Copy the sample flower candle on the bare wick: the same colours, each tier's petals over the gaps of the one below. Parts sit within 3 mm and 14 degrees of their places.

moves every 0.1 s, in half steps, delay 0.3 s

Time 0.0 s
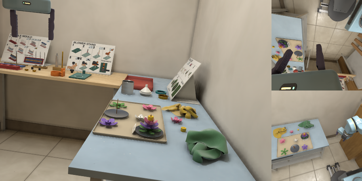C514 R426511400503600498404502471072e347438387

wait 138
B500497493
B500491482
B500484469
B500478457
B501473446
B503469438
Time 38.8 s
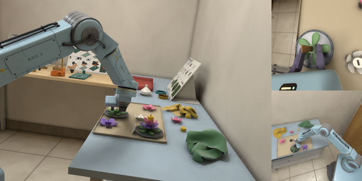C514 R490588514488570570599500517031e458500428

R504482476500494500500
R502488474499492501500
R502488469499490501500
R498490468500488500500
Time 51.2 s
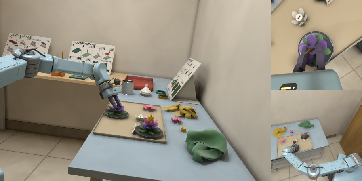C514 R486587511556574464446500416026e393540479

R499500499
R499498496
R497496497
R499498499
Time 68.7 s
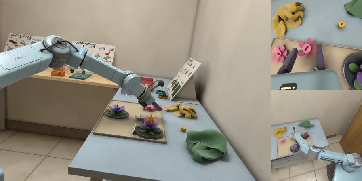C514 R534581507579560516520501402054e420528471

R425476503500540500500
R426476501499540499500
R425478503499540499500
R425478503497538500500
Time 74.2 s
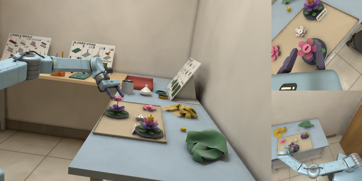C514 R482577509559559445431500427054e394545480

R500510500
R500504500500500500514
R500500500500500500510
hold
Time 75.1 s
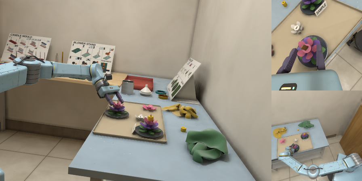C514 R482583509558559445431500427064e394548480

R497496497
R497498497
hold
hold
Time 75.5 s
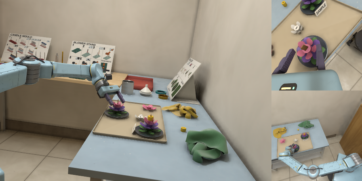C514 R482582509558559445431500427064e393547480

hold
R490486507
R482470516
R478460520500496500500
R481458517500492500500
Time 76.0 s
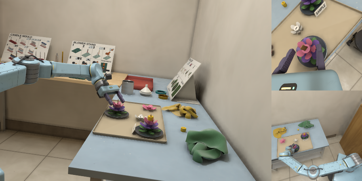C514 R481582509558559445431500427064e393547480

R488466513501490501500
R499480504501488501500
R515490495500486500500
R530492490501482501469
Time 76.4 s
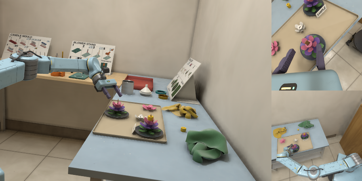C514 R477574513561560447434500424064e390542480

R556498482501478501500
R576504476501474501500
R590512470503474503500
R598514467503472503500
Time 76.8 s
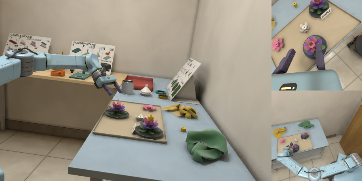C514 R482571511566561456444500417055e387541480

R600516468501472501500
R601518470501474501500
R600516468500476503500
R601516467500478503500e575478483
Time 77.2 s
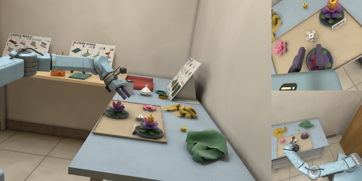C514 R502574505572563471462500407033e395540479

R600516468501478501500e580480480
R598516470501480501500
R600518471501482501500
R598516470503482503500
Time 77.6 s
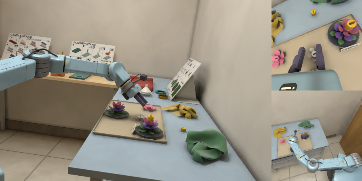C514 R524577498575564483479500402033e411537476

R597516468501482504500
R591516471500484503500
R580520477501486501500
R568520482501488501500
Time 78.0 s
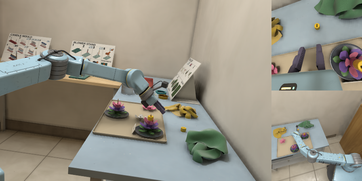C514 R545581490575566494492500400033e432537468

R553518485501490501500
R535518489501492501500
R518512495
hold
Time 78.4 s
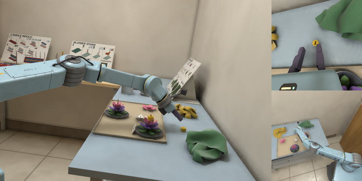C514 R562585485575566501502500400033e447541458

hold
hold
hold
R499512501
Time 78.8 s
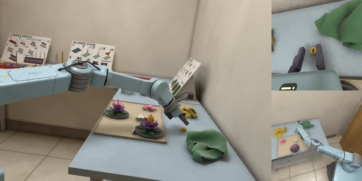C514 R565587484574567504505500400033e450542456

R499524504
R499532504
R499532501
R500526500
R500518500
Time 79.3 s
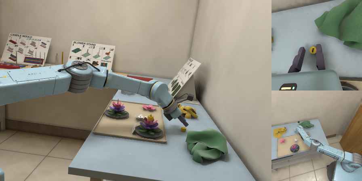C514 R565590485574567504505500400033e450545456

R500510500
hold
hold
R500498500500500500485
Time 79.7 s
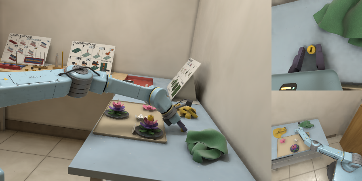C514 R565596485574567504505500400033e451548456

hold
R500500500
hold
hold
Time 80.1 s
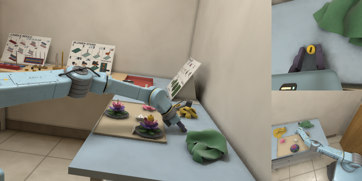C514 R565596485574567504505500400024e450547456

R500500500500500500494
hold
hold
R500484500500496500500
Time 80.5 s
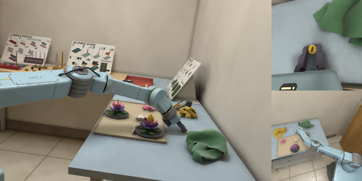C514 R565596485574567504505500400022e450547456

R499468501500490500500
R496466501500480500500e501436493
R494474503500470500500
R493474504500464500500
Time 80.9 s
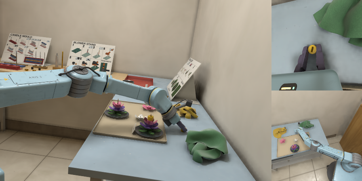C514 R565593485574567505507500400022e450544456

R492476506499462501500
R487478507499462501500
R485478507500462500500
R480478512500462500500
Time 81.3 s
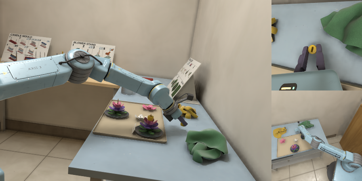C514 R563587486571567522530500404022e453527451

R476480513501462501500
R469484515501460501500
R463486515500460500500
R455488518499462501500
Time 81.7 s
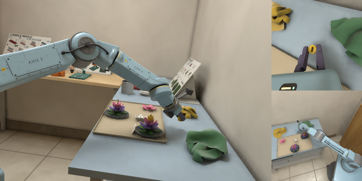C514 R559582488562567541555500417022e458514439

R448492522499462501500
R445494522500462500500
R444494521500462500500
R440494522500460500500
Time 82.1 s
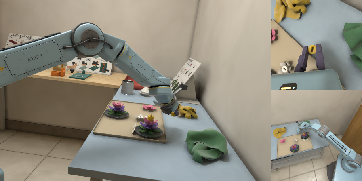C514 R550579492548567557577500436022e461507430

R440494522499460501500
R438494524499462501500
R435496524499462501500
R430494524499462501500
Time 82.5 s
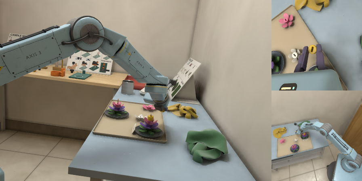C514 R538577498529566569592500461022e461503427

R427492527500462500500
R421492530500462500500
R419492530499462501500
R416490530499462501500
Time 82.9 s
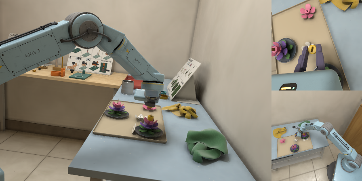C514 R523575504508567574599500489022e459500426

R416490530500462500500
R420490528500466500500
R427492527500468500500
R444496521499476501500
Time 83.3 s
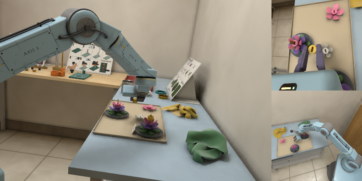C514 R505573511487567573598500518022e456498429

R462500513499484501500
R479500507500490500500
hold
hold
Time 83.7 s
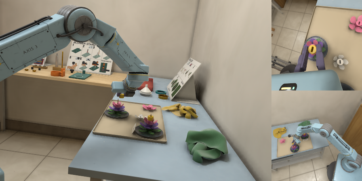C514 R490572516472567569592500538022e453497432

R503508500
R501514501
R501516501
R500516500
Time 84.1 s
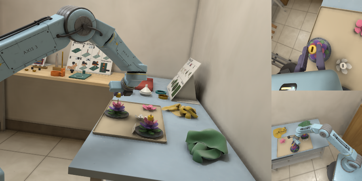C514 R489572517470567568591500541022e453498432

R500522500
R500526500500502500500
R500524500
R500516500
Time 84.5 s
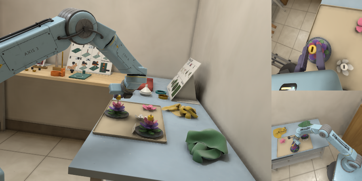C514 R489575517470567568591500541022e454500433

R501510499
R500502500500500500515
R500502500500500500510
hold
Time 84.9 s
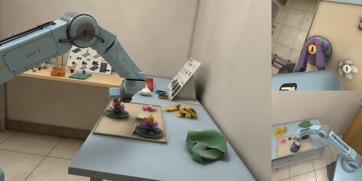C514 R489580517470567568592500540022e455502434

hold
R501498499
R504498501
R506496503
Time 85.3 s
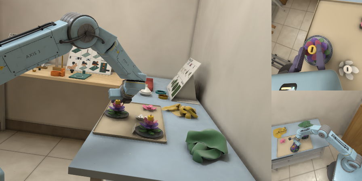C514 R489580517470567568592500540032e455502434

hold
hold
hold
R504488493
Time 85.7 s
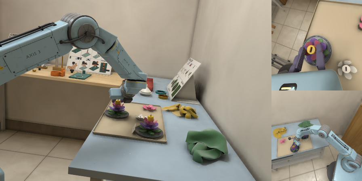C514 R490580517470567568591500540032e455502434

R505472483500500500540
R502458469
R495452459
R486446445
R478446437
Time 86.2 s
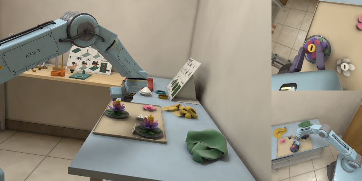C514 R490576514470567568592500540040e454498431

R476450438
R479454444499498501500
R484466459
R488478472
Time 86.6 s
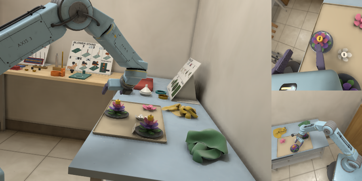C514 R487564502470567568592500540072e449484421

R494490486
hold
hold
hold
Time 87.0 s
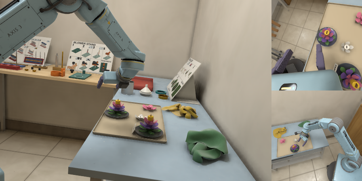C514 R483557494469567568591500541072e446479416

hold
hold
hold
hold
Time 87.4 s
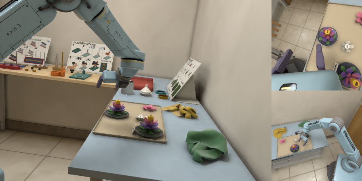C514 R483557494469567568591500541072e446479416

hold
hold
hold
hold
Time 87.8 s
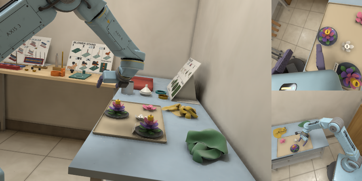C514 R483557494469567568591500541072e446479416

done
